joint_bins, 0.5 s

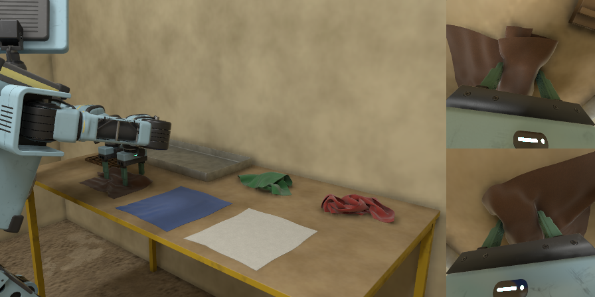R joints 104 22 -93 93 77 -84 -18, 494 -65 816, 0 0 -100, -100 -1 0, 68. L joints 105 20 -94 93 78 -83 -16, 492 55 817, 0 -1 -100, 100 1 0, 68. Torso joints 406. Base. Camera -471 -1357 1366, 73 63 -26, 65 -76 1

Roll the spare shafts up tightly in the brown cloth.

128 129 128 130 128 128 131 133 128 128 128 130 128 127 129 133 128 128 128 128
